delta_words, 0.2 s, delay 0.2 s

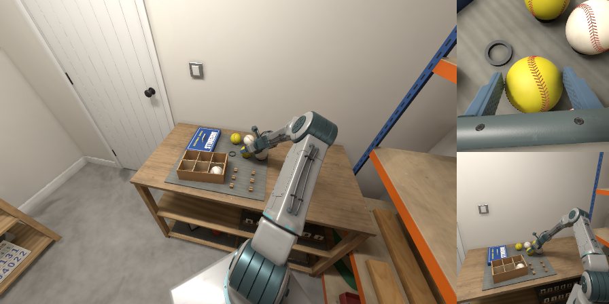R 112 684 782, -40 73 55, 80 0 60, 70. Base. Head -28 42. Camera 757, 0 67 74, 100 0 0

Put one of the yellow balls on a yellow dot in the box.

R left 3 up 34 near 2 close 6 B500500500
